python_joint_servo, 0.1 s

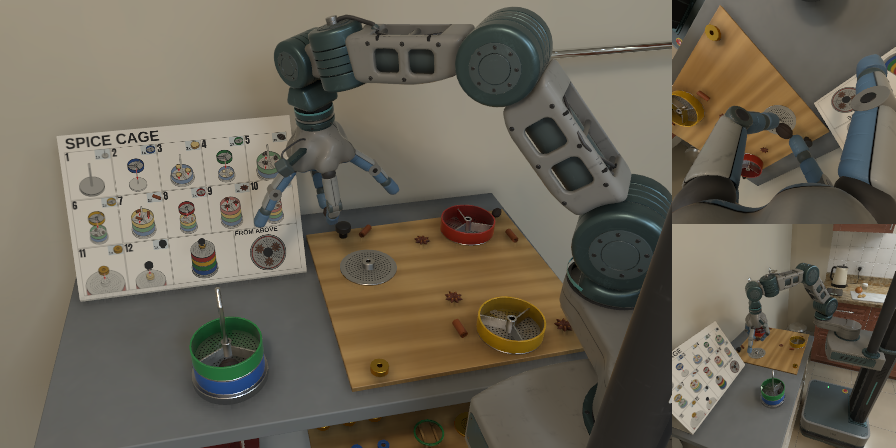R joints 8 -60 34 73 19 76 30, 530 296 193, 2 -10 -99, 100 7 1, 26, tips 0 -22 157, 115 0 145, 0 23 157, -114 0 146. Torso joints 575. Base. Camera -318 449 744, 81 -16 -56, -20 -98 -1
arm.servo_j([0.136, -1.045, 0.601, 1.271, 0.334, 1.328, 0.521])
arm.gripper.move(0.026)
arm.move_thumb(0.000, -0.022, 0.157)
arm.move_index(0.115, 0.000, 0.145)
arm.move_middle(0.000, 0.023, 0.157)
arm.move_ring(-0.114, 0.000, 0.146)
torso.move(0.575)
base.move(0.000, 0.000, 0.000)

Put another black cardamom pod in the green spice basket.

arm.servo_j([0.074, -1.084, 0.599, 1.276, 0.330, 1.326, 0.530])
arm.gripper.move(0.012)
arm.move_thumb(0.000, -0.020, 0.156)
arm.move_middle(0.000, 0.020, 0.156)
